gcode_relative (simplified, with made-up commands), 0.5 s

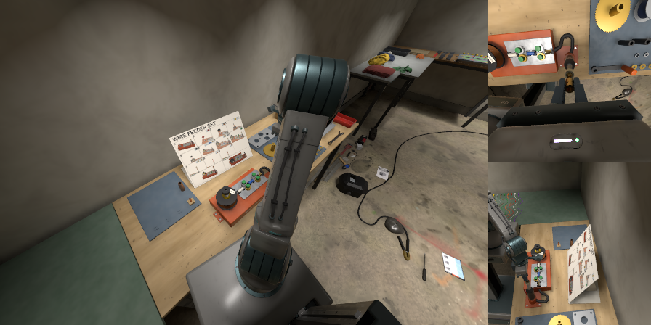R 394 -352 263, 0 0 -100, 19 -98 0, 15. Base. Camera -9 107 765, 57 -36 -73, -54 -84 0

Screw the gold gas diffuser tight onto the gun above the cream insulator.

G91 G1 X-0.6 Y0.2 Z-12.5 A0.0 B0.0 C0.0 S0.3
